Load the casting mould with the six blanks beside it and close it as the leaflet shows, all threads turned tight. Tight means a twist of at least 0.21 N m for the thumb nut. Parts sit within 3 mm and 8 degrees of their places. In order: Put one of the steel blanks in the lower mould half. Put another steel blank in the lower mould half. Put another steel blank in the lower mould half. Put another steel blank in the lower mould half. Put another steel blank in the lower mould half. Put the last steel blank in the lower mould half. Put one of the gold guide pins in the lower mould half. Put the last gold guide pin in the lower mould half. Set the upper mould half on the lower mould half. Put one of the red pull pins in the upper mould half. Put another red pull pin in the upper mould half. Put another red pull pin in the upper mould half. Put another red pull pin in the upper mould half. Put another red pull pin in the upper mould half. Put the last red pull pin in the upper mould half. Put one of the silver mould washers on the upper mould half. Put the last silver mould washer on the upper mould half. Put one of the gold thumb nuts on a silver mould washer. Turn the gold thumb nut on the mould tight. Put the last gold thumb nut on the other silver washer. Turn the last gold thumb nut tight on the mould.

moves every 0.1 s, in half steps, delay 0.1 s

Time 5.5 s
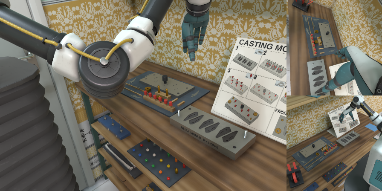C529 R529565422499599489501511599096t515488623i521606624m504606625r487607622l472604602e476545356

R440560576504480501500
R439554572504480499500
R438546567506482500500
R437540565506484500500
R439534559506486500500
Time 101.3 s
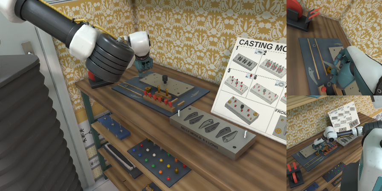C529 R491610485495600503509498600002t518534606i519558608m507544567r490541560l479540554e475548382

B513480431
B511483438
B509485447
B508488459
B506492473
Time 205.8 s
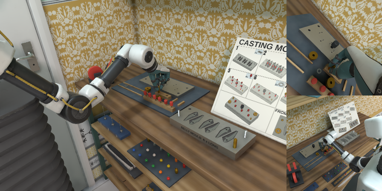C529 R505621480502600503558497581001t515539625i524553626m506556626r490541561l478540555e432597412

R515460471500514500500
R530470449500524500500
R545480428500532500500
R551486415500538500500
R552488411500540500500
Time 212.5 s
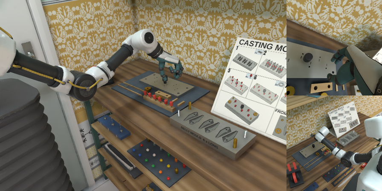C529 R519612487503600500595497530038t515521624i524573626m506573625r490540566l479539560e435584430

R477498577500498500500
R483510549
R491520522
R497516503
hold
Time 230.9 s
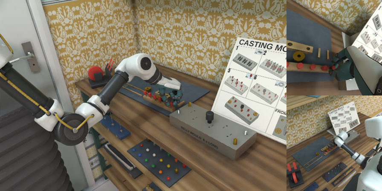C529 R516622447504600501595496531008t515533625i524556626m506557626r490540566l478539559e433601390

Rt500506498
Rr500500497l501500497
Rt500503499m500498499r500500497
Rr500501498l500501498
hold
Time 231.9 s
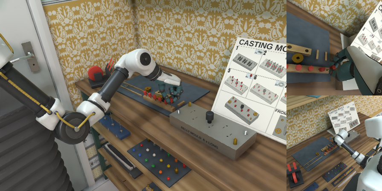C529 R516616446504600501595496531007t515535624i524557626m506558625r490541561l479540555e434601390

R509434450500516500500
R515460417499526502500
R522480400499530502500
R529490398500532500500r500500499
R538496403500532500500t501504499i499497499l500500499
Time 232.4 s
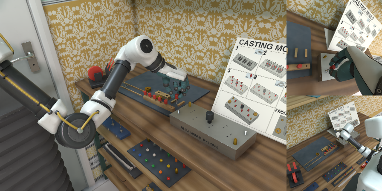C529 R520605430504600500599496514007t515535624i524557626m506558625r490541561l479540555e443595376

R548496406500532500500
R560496414500530500500
R570496421500528500500
R576496429500528500500
R581496433500528500500
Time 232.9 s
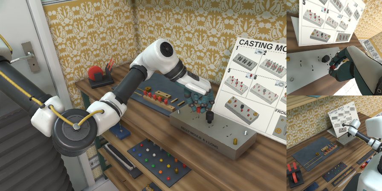C529 R537605404503600500599497483007t515535624i524557626m506558625r490541560l478540554e452581356

R578502438498524499500
R568508443499522498500
R540522464499514498500
R515528486
R500520500
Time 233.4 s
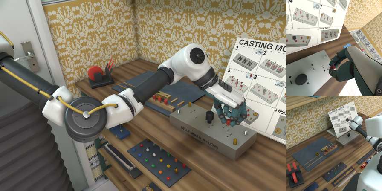C529 R554609390503600499594497465007t515535624i524557626m506558625r490541560l478540554e458577363

R498504501
R496498501t500503499i500498499
hold
hold
R495500503501502498500
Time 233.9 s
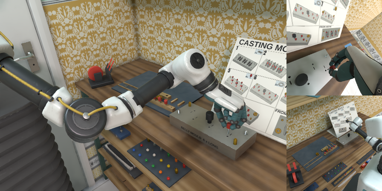C529 R554611390503600499594496465007t515535624i524557625m506558625r490541560l478540554e457578364

R495504503499502498500
R495508503497500495500
R495506503
R496504501
R498500499
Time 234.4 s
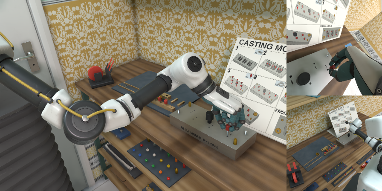C529 R554613390506600498593494465007t515535624i524557625m506558625r490541560l478540554e456580364

R498502499
R498502501
R496502501
R496502499
R498504499
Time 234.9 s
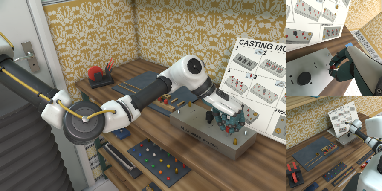C529 R554615390506600498593494465007t515535624i524557625m506558625r490541560l478540554e456581364

R498506501
R498506501
R496506499
R496506499
R498506499
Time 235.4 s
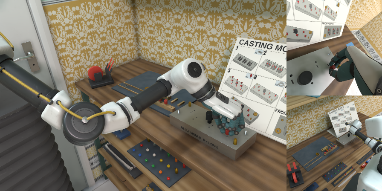C529 R554617390506600498593494465007t515535624i524557625m506558625r490541560l478540554e455582365

R498506501t499504499
hold
hold
hold
Rt500503500i500499500m500499500
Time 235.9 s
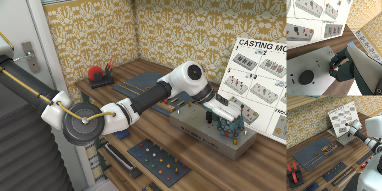C529 R554619390506600498593494465007t514535624i524557625m506558625r490541560l478540554e455582365

Rt500501500i500499500m500499500
Rt500498500i500502500m500502500
Rt500496500i500504500m500504500
Rt500495500i500505500m500505500
Rt500497500i500505500m500503500r500500501l500500501
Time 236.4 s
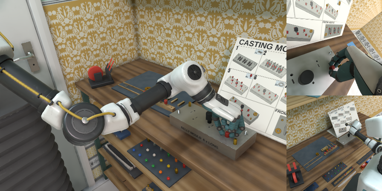C529 R554619390506600498593494465011t514533624i524559625m506560625r490541560l478540554e455582365

Rt501498500i500504500m500502500r500500502l500499502
Rl500499504
Rr500500502
Rr500500502
Rr500500502l501500502
Rr500500502
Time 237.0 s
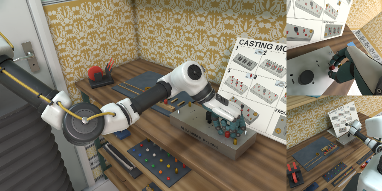C529 R554619390506600498593494465019t515530624i524564625m506564625r490541563l478539558e455582365

hold
R496488499t500498500i500501500m500501500r500499501
R496470501r500499501
R488452513500496500500t500499500
R472440535502492501500
R457442558502488501500
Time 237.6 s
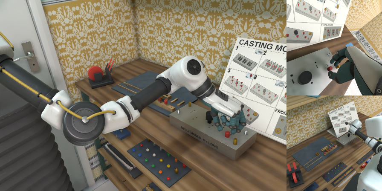C529 R553614391506600498594494466022t515528624i524565625m506565625r490540566l479539560e455581364

R446458573501484502500
R439478582501482502500
R438488586502480501500
R438494586504480501500
R438496586504482501500
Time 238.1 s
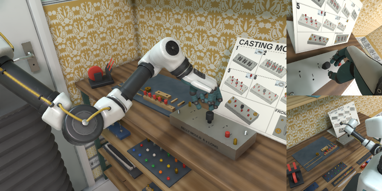C529 R539605411505600500598495480022t515528624i524565625m506565625r490540566l479539560e452586369

R438496586504482501500
R438496586502480501500
R439496584502480501500
R438498586504482501500
R440504580504482501500
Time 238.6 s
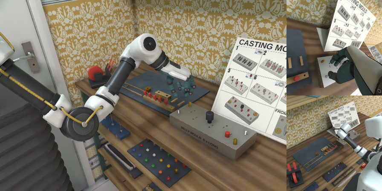C529 R523604435504600504600496498022t515528624i524565625m506565625r490540566l479539560e443596387

R446514573502484501500
R458524556502488501500
R476532530
R491530508500496500500
R498516499501498498500
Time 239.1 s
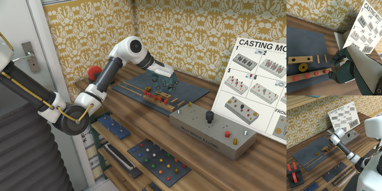C529 R511610451503600506599496510022t515528624i524565625m506565625r490540566l479539560e431601401

hold
hold
hold
R496516499502500499500
R494536498506500495500
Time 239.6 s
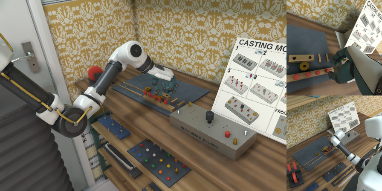C529 R511612451504600506599496511022t515528624i524565625m506565625r490540566l479539560e430601400

R497542497
R496534499502500499500
R498520499
hold
hold
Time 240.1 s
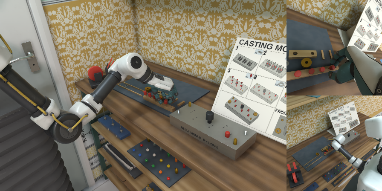C529 R511622451505599509599494510022t515528624i524565625m506565625r490540566l479539560e426604396

hold
Rt500505500i499495500m500495500
hold
Rt500505500i500494500m500495500
Rt500505500i500495500m500495500
Rt500504500i500495500m500495500
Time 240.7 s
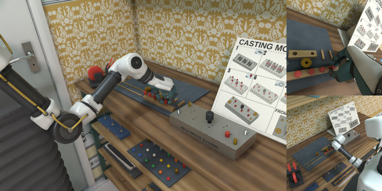C529 R511622451505599509599494510011t515534624i524559626m506560625r490540566l479539560e426604396

Ri500494500m500495500
Rt500503499i500498499m500499499
Rt501507498i499498499m500499499r500501498l500500498
Ri499499499r500500497
Rt501507498i499496499m500496499l500500497
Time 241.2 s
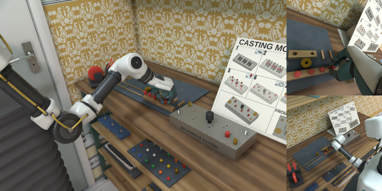C529 R511622451505599509599494510007t515535625i524557626m506557626r490540565l479539559e426604396

Rr500500497
Rl500500498
hold
R496488499r499501498l500501498
R497470497
R497448497
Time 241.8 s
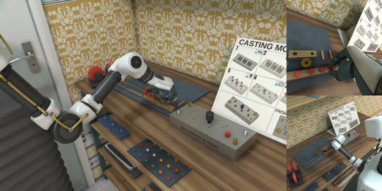C529 R511621451505599509599494510007t515535625i524557626m506557626r490541560l478540555e426604396

R497426497
R505416489
R522414475498500501500
R540428458
R555448442496502501500
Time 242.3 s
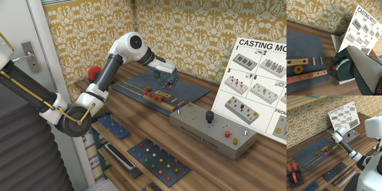C529 R514601447505600508599494510006t515535625i524557626m506557626r490541560l478540554e435599397

R565470432493502502500
R568482427493502502500
R570490427496504501500
R570494427496504501500
R568496429496502501500
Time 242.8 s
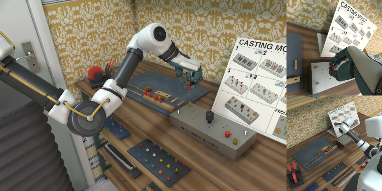C529 R533596428503600503600496508006t515535625i524557626m506557626r490541560l478540554e452588380

R570496427494502500500
R570500427494502500500
R568506427494502500500
R559524437496502501500
R543550455496502499500
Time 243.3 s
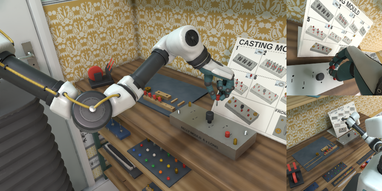C529 R551597410502600498600498507006t515535625i524557626m506557626r490541560l478540554e460577370

R523560473
R507552490
R498530499
hold
hold
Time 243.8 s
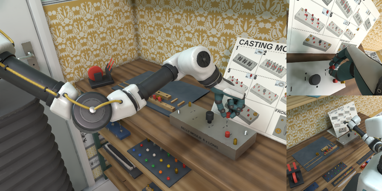C529 R558610403502600497600498506006t515535625i524557626m506557626r490541560l478540554e460578371

hold
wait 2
R496500501497500497500
R495502503494500492500
R495504503494500492500
R495504503495500494500
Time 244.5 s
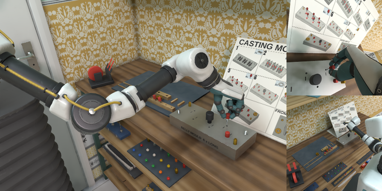C529 R558611403505600494600496506006t515535625i524557626m506557626r490541560l478540554e459579371

R496504501
R496504499
R498502499
R498502499
R496500499
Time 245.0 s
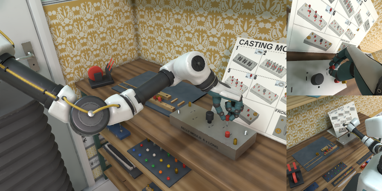C529 R558613403507599492600494506006t515535625i524557626m506557626r490541560l478540554e457581372

R496502499
R498502501
R498504501
R498506501
R496506499
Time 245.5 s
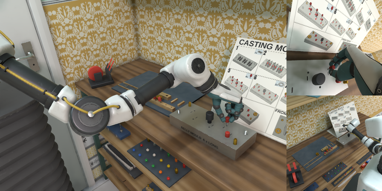C529 R558615403507599492600493506006t515535625i524557626m506557626r490541560l478540554e457581372

R496506499
R496506499
R498506501
R498504501
R498500501
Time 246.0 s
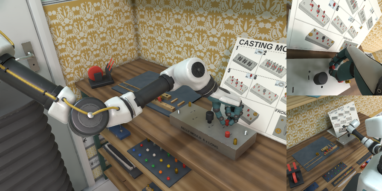C529 R557618403507599492600494506006t515535625i524557626m506557626r490541560l478540554e456582372

R496498499
Rt500506499m500496498
hold
Rt500505499i500497499m500497498
Rt500502499i500499500m500499500
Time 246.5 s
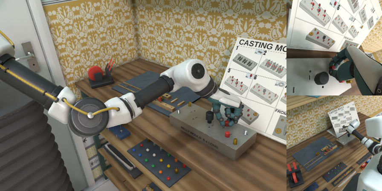C529 R557619403507599492600493506007t515535625i524556626m507557626r490541560l478540554e456582372

Rt500499499i500502500m500501500
Rt500497499i500504500m500504500
Rt500495500i500506500m500505500
Rt500494500i500508500m500508500r500500502l500500502
Rt500497500i499505500m500505500r500501503l501499503
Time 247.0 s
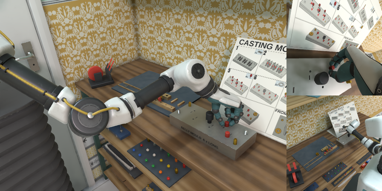C529 R557619403507599492600493506014t515532624i524560626m507560626r490541560l478540554e456582372

Rm500502500r500500503
Rt500501500r500500502l501499503
Ri500499500r500500502l500500502
Rr500500502l500500502
hold
Rr500499501
R498492499t500499500i500501500m500501500r500499501
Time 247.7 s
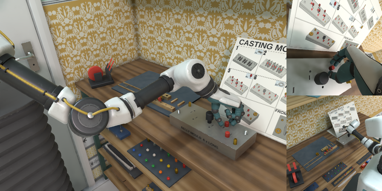C529 R557619403507599492600493506020t515529624i523564626m507565626r490541565l478539560e456582372

R498474501
R495450503
R487424509
R478408516500498500500
R462416536500496500500
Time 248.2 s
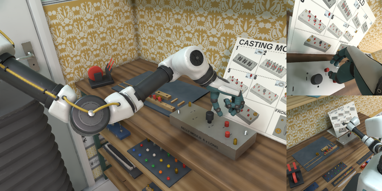C529 R556607405507599492600493506022t515528624i523565626m507566626r490540566l478539560e458580371

R446436554502494501500
R433462569502492501500
R425484575501492502500
R422496577501490502500
R424498577502486501500
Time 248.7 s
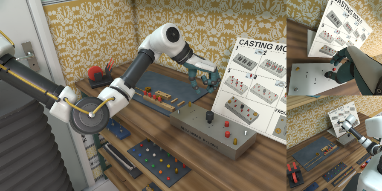C529 R542596419507600494599493512022t515528624i523565626m507566626r490540566l478539560e456583376

R424496577502482501500
R424496577502478501500
R424496577504474501500
R425500575504472501500
R425510573504472501500
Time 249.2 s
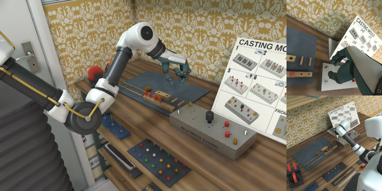C529 R520596443508600498595493532022t515528624i523565626m507566626r490540566l478539560e445593390

R430522571504472501500
R446548554504476501500
R464566535504484501500
R480562517
R492544506
